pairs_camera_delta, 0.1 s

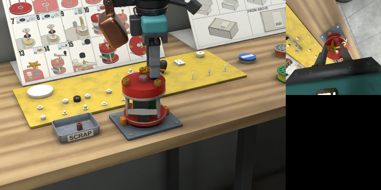R 22 -60 965, 3 89 46, 11 45 -89, 41. Base. Camera 515, -3 -89 -45

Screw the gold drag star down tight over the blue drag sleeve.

position x=+0 y=+0 z=+0 rotation rx=+1.2 ry=+33.9 rz=+17.2 grip=-5 | base forward=+0 left=+0 turn_left=+0.0
